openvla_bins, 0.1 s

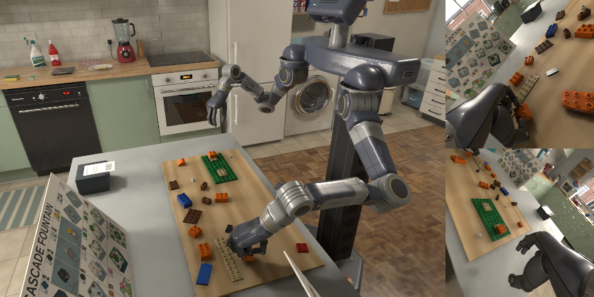R -18 -128 1433, 3 88 48, -68 37 -63, 50, tips 15 14 124, 24 79 126, 7 79 125, -10 40 66, -21 39 59. L 67 293 852, 3 88 48, 100 2 -10, 16, tips 17 -25 107, 17 -66 108, 6 -45 64, -10 -42 57, -22 -41 52. Base. Camera 699, -3 -88 -47

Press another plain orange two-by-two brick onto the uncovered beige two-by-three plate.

128 128 128 128 128 128 134 128 128 128 128 128 128 128 128 128 128 128 128 128 128 128 125 120 141 128 126 127 2 128 128 128 128 128 128 128 128 128 128 128 128 128 128 128 128 128 128
